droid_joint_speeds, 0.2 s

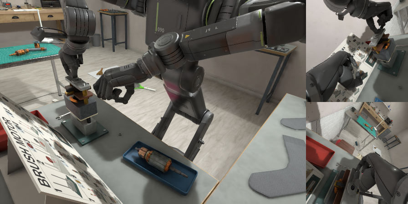R joints 107 12 -117 90 99 -104 167, 443 -119 1020, 0 0 -100, -11 -99 0, 0, tips 18 35 106, 19 56 107, 6 44 67, -9 40 60, -21 40 55. L joints 107 51 -125 128 23 -36 82, 438 102 1018, 25 -18 -95, -77 55 -31, 10, tips 17 -29 106, 18 -65 108, 6 -43 74, -10 -40 66, -21 -39 59. Torso joints 359. Base. Camera 694 490 1303, -64 -56 -52, -69 72 6

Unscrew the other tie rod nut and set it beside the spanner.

[0.15, 0.16, -0.06, 0.60, -0.63, 0.30, -0.82, 1.00, 0.000, 0.000, 0.000, 0.000, 0.000, 0.000, 0.000, 0.000, -0.009, 0.000, 0.000, -0.008, -0.004, 0.000, -0.007, 0.01, 0.00, 0.00, 0.00, 0.01, 0.00, 0.00, 0.89, 0.000, 0.000, 0.000, 0.000, 0.000, 0.000, 0.000, 0.000, 0.000, 0.000, 0.000, 0.000, 0.000, 0.000, 0.000, -0.002, 0.000, 0.000, 0.00]
